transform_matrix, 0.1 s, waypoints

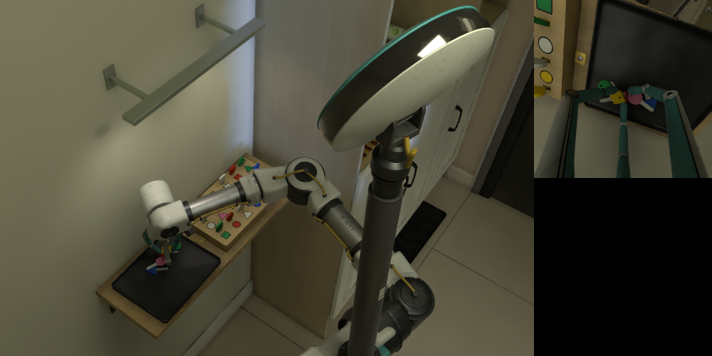R 650 76 24, 12 -8 -99, -8 99 -9, 27, tips 0 -19 200, 15 9 199, -19 13 200. Base. Camera -318 538 1514, 51 -43 -74, -62 -78 3
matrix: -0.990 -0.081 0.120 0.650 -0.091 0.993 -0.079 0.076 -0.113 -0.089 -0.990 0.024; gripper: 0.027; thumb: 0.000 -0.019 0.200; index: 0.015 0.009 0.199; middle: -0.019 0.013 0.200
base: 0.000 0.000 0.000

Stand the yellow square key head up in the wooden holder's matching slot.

matrix: -0.990 -0.075 0.120 0.650 -0.085 0.993 -0.080 0.076 -0.113 -0.090 -0.990 0.046; gripper: 0.012; thumb: 0.000 -0.017 0.199; index: 0.015 0.009 0.198; middle: -0.017 0.010 0.199
